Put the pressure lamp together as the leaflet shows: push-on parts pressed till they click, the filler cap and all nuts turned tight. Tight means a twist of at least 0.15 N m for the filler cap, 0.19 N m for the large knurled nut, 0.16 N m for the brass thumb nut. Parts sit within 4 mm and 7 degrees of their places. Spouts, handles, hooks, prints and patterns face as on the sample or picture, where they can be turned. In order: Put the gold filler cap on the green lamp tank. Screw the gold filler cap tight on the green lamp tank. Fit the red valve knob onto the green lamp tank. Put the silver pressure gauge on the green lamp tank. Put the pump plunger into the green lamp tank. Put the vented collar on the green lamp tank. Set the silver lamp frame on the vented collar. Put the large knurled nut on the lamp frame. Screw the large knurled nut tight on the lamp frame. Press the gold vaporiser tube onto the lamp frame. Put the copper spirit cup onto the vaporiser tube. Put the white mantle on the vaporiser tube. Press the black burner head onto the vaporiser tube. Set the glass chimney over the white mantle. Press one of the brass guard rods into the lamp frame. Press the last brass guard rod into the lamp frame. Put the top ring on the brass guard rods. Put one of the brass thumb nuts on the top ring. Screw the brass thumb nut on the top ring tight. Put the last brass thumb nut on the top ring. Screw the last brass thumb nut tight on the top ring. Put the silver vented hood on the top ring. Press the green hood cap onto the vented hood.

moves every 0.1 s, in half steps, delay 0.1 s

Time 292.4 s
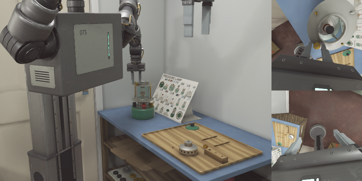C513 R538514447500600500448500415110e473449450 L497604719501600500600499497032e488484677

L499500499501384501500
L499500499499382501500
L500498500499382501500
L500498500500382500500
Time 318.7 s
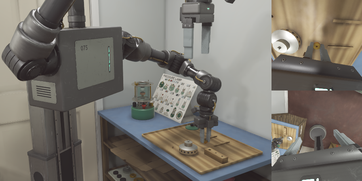C513 R538527447500600500448500415110e473462450 L582652602500600500594500535023e551560647

L458456587500468500500
L453456602499462501500
L453454605499462501500
L452452606500462500500
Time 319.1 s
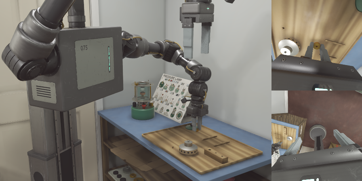C513 R538527448500600500448500415110e473462450 L573643620500600500583500556023e542546660

L451452607500460500500
L451452607500460500500
L451452607500460500500e443396523
L452454606500462500500
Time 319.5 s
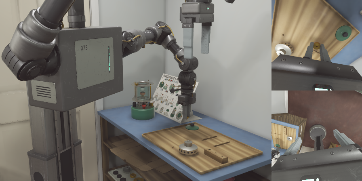C513 R538527447500600500448500415110e473462450 L564633642500600500564500577023e531522669

L452454606499462501500
L452454606500462500500
L452454606500460500500
L450454605500460500500
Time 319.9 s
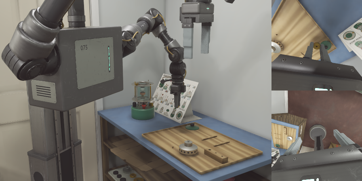C513 R538527448500600500448500415110e473462450 L554624664500600500541500591023e519505671

L451452607500460500500
L451452607500462500500
L452454606500462500500
L451454607501460501500
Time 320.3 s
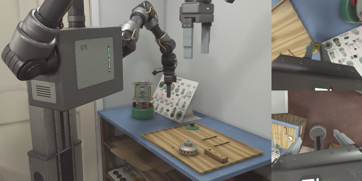C513 R538527447500600500448500415110e473462450 L542613689500600499510501599023e506493672

L452454606501460501500
L452454606501462501500
L452454606500462500500
L452454606501462499500
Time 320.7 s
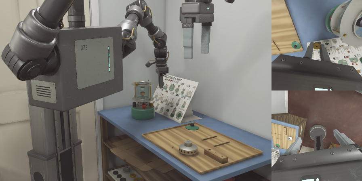C513 R538527447500600500448500415110e473462450 L534605708500600500486500599023e501492672

L452454606501462499500
L452454606501460501500
L453456602501462501500
L460462589501468501500
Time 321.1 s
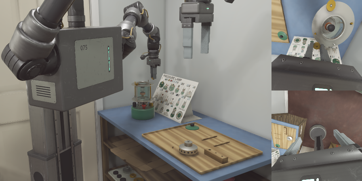C513 R538527447500600500448500415110e473462450 L524596730500600500459500591023e497495675

L468470574500472500500
L477490550500480500500
L488508527503486500500
R499500499 L496512510
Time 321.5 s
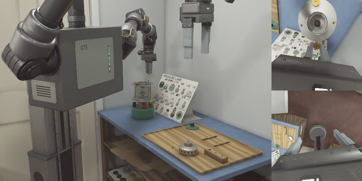C513 R538527448500600500448500415110e473462450 L518591743500600499443501582023e499503677

L497504503
L497498500500500500500
L499498499
hold
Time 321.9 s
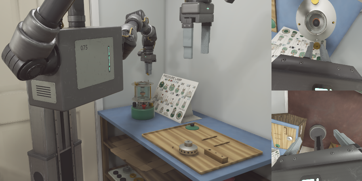C513 R538527447500600500448500415110e473462450 L517592744500600500442500581023e499505678

L500506500
L500518500
L500530500
L499536499
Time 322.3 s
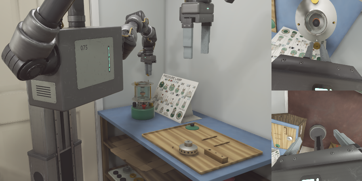C513 R538527447500600500448500415110e473462450 L517595744501600500442500581023e499506678

L499536499
L500530500
L500522500
L500518500
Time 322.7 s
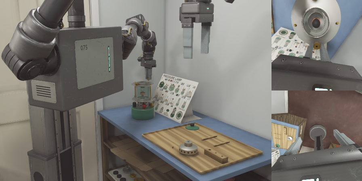C513 R538527448500600500448500415110e473462450 L517602744500600500442500581023e499511679

L500514500
L500508500
hold
hold
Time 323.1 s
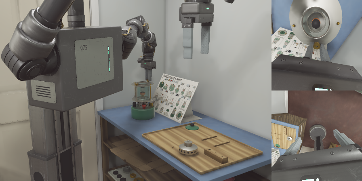C513 R538527447500600500448500415110e473462450 L517603744500600500442500581023e499513680

L500506500500546500500
L500506500500592500500
L500506500501616501500
L500506500501620501500
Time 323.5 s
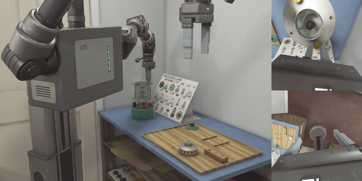C513 R538527447500600500448500415110e473462450 L517604744500600500489500599023e500511679

L500506500501620501500
L500506500501620501500
L500506500501618501500
L500506500501620501500
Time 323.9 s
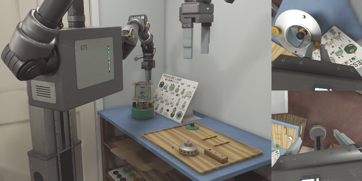C513 R538527447500600500448500415110e473462450 L517604744500600500558500581023e502510679

L500506500501620501500e503500500
L500506500500620500500
L500506500500620500500
L500506500500620500500e499502501
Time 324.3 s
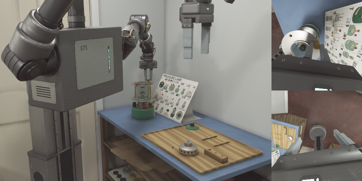C513 R538527447500600500448500415110e473462450 L517604744500600501599500512023e503510678

L501506501501620501500
L501506501501620501500e497502503
L501506501501620501500
L501506501501620501500e501502501
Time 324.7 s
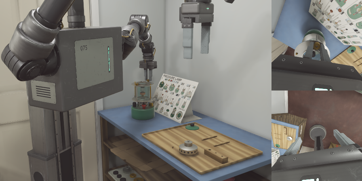C513 R538527447500600500448500415110e473462450 L517604744501600501576500435023e503510678

L501506501501620501500
L501506501501620501500e499502501
L501506501501620501500
L501506501501620501500e499502501
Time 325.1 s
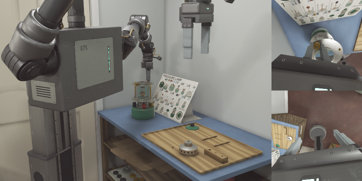C513 R538527447500600500448500415110e473462450 L517604744501600500503500400023e502510678

L501506501501622501500
L501506499500612500500e501500499
L501506499500572500500
L501506499500530500500
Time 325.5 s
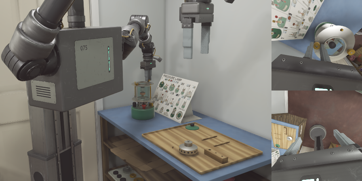C513 R538527447500600500448500415110e473462450 L517604744500600500428500430023e503510678

hold
L501506499500502500500
hold
L501504499
L501502499
L501500499500476500510
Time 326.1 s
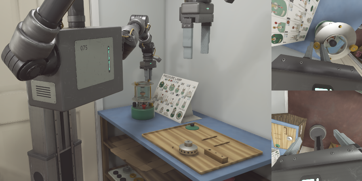C513 R538527447500600500448500415110e473462450 L517604744500600500426501432023e503510678

L501500499500430500509
L501500501501396499500
L500498500501384499500
L497498500500384500500
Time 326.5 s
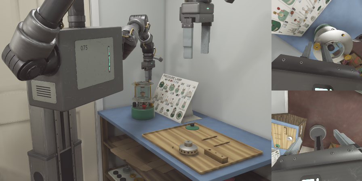C513 R538527447500600500448500415110e473462450 L517604744501600501460501408032e502510678

L499498499499384499500
L500500500500384500500e489520506
L500500500500384500500
L501500499500384500500
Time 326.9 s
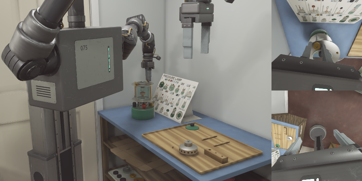C513 R538527447500600500448500415110e473462450 L517604744501600501540501409032e499511679

L500498500500384500500
L499500499500384500500
L499500499500384500500
L500500500497384500500
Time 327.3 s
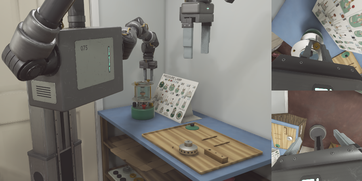C513 R538527447500600500448500415110e473462450 L517604744501600501595500469032e498516680

L500500500497384500500e527542501
L500500500500384500500
L499500499500384500500
L500498497500382500500
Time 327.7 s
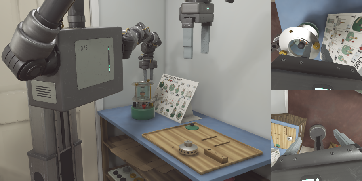C513 R538527448500600500448500415110e473462450 L517604744500600501588500548032e502524681

L499498499500384500500e516516498
L501500499500384500500e504502498
L499500499500382500500e496496502
L499500499499382499500e500502500
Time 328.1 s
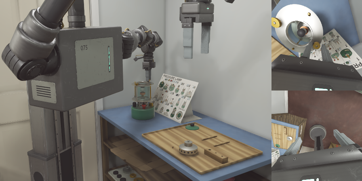C513 R538527447500600500448500415110e473462450 L517604744500600501523499597032e505527680

L497498500499382499500e503504500
L500498500500406500496e504502498
L500500500500448500500
L500500500500508500500e486484503
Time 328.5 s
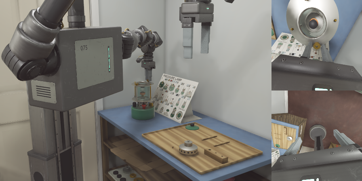C513 R538527448500600500448500415110e473462450 L517603744500600500448500586032e506528680

L500500500500566500496e473466502
L497498500500604500500
L499498499500616500496
L499498499500618500500
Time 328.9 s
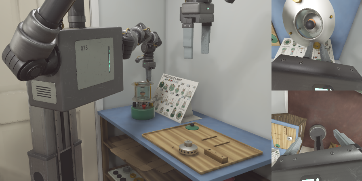C513 R538527447500600500448500415110e473462450 L517604744500600500490500599023e501521681

L500498500500618500496
L499498501501618501500
L499498501501618501500
L499498501500618500500
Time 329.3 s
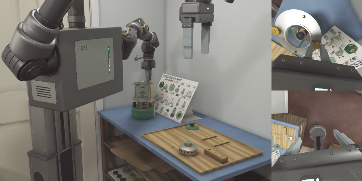C513 R538527447500600500448500415110e473462450 L517604744500600500559500581023e499516680

L499498501500618500500
L500498503503616500500
L500498503503616500500
L500498503503618500500
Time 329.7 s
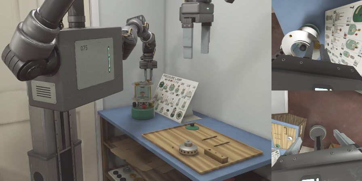C513 R538527447500600500448500415110e473462450 L517604744500600500599500511023e500511679

L500498503501618501500
L501498501501616501500
L501498501501616499500
L501498501501618499500
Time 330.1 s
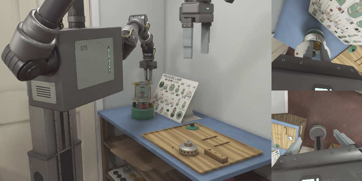C513 R538527448500600500448500415110e473462450 L517604744500600500568500426023e502509678

L501498501503618500500e499498501
L501498501501616501500
L501498501501616499500e497500500
L500498500501618499500e499500501
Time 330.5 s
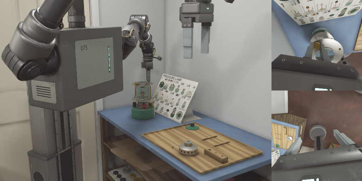C513 R538527448500600500448500415110e473462450 L517604744500600500501500400023e503510678

L500498500501618499500e497498500
L500498500501592499500
L501498499501548499500
L501498499501514499500
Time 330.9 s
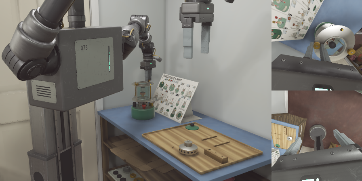C513 R538527448500600500448500415110e473462450 L517604744501600500431500428023e503510678

hold
hold
L500498500501454499510
L500498500501408499509
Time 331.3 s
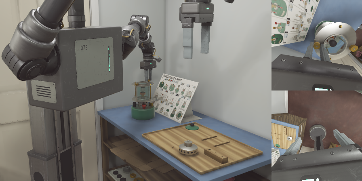C513 R538527448500600500448500415110e473462450 L517604744501600500426500432023e503510678

L500498500501384499500
L500498500500382500500
L499498499500382500500e483510506
L500500500500382500500
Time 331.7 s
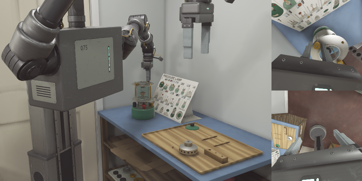C513 R538527447500600500448500415110e473462450 L517604744501600500489500401032e501510679

L499500499500384500500
L500500500500384500500
L499498499500382500500
L500498500500382500500
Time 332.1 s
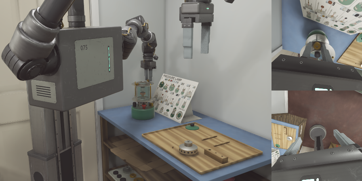C513 R538527448500600500448500415110e473462450 L517604744501600501566500425032e499513680

L500500500500384500500
L500500500500384500500
L499500499500384500500
L499498499500384500500
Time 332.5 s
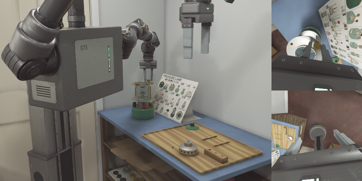C513 R538527447500600500448500415110e473462450 L517604744500600501600500499032e499519681

L500498500499382499500e532546498
L501498499499384499500
L501500499499384501500e524522495
L499500499499384501500e507504498
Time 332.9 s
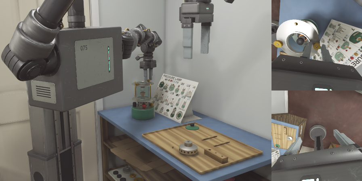C513 R538527447500600500448500415110e473462450 L517603744501600501568499573032e504526680

L499498499500382500500e501500499
L499498499500382500500e500498500
L499498499499384499500e500500500
L500498500499390499496e500500500
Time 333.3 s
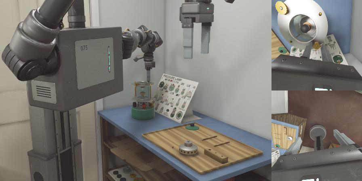C513 R538527447500600500448500415110e473462450 L517603744500600500492500600032e505527680

L500500500500426500500
L500500500500476500500
L500500500500538500496
L497500500500588500500
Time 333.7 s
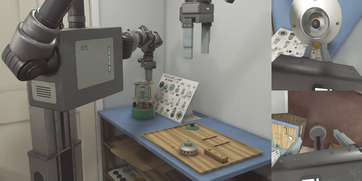C513 R538527447500600500448500415110e473462450 L518603744500600500444500583028e506527680

L497498500500614500496
L497498500500620500500
L497498500501620501500
L497498500501618501500
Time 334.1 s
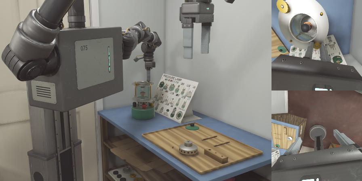C513 R538527447500600500448500415110e473462450 L518603744500600500510500599023e501521680

L499498501500618500496
L499498501500618500500
L499498501500618500500
L499498501501618501500
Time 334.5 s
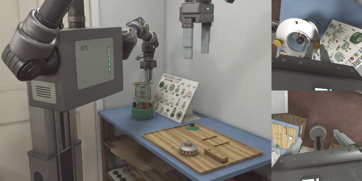C513 R538527447500600500448500415110e473462450 L517603744500600500581500559023e499515680

L499498501503618500500
L499498501501618499500
L499498501500616500500
L499498501501616501500
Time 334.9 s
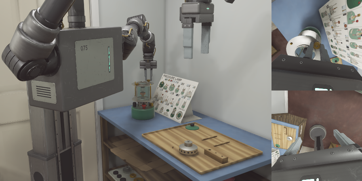C513 R538527447500600500448500415110e473462450 L517603744500600500595500469023e501510679

L499498501501618501500
L499498501500618500500
L499498501500616500500
L500498500503616500500e500498503
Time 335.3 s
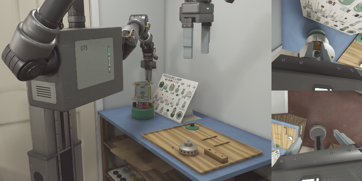C513 R538527447500600500448500415110e473462450 L517604744500600500542500409023e503510678

L500498500503618500500
L500500500500618500500e499500499
L500500500500618500500
L500500500501612499500e499500499
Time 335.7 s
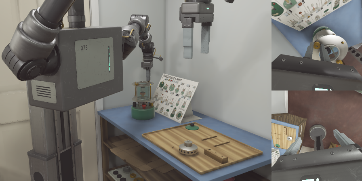C513 R538527448500600500448500415110e473462450 L517604744501600500471500404023e503509678

L500500500501572499500
hold
hold
hold
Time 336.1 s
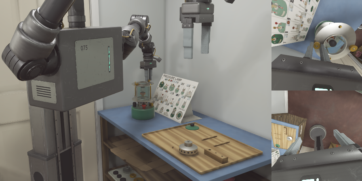C513 R538527448500600500448500415110e473462450 L517604744501600500426500433023e503510678

L500498500501454499510
L500498500501408499509
L500498500501384499500
L499498499500382500500
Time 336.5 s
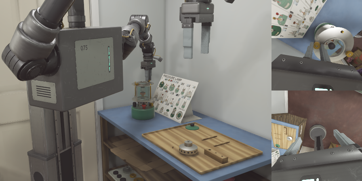C513 R538527448500600500448500415110e473462450 L517604744501600500450500413027e502509678

L499498499500382500500
L500500500500384500500e486516506
L500500500500384500500
L500500500500384500500
